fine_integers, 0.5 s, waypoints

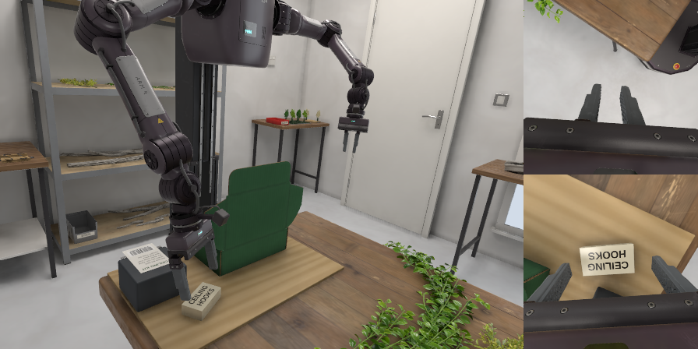R 339 -450 84, 23 7 -97, 23 -97 -1, 110. L 387 333 268, 6 -23 -97, -98 -20 -1, 25. Base. Camera 766 -917 517, -50 82 -29, 84 54 7
33945,-45002,8440,-30599,-3564,-3638,10966,38725,33268,26773,23123,-18814,2909,2548,0,0,0

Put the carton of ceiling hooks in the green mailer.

33977,-44193,7842,-30736,-3399,-3760,11000,38630,33277,26786,23117,-18811,2924,2548,-17,5,1
